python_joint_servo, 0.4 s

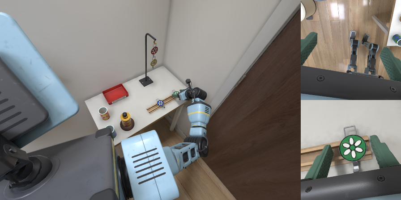R joints 35 49 24 74 -105 67 -47, 519 -635 35, 69 19 -69, 26 -96 0, 66. L joints 166 35 -100 74 -57 115 -137, 493 252 490, 0 0 -100, 0 -100 0, 110. Torso joints 359. Base. Camera 8 -223 808, 54 -21 -81, -33 -94 2
right.servo_j([0.603, 0.862, 0.422, 1.295, -1.834, 1.176, -0.820])
right.gripper.move(0.066)
left.servo_j([2.898, 0.614, -1.748, 1.299, -1.003, 2.012, -2.385])
left.gripper.move(0.110)
torso.move(0.359)
base.move(0.000, 0.000, 0.000)

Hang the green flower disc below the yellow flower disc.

right.servo_j([0.624, 0.851, 0.397, 1.266, -1.840, 1.155, -0.838])
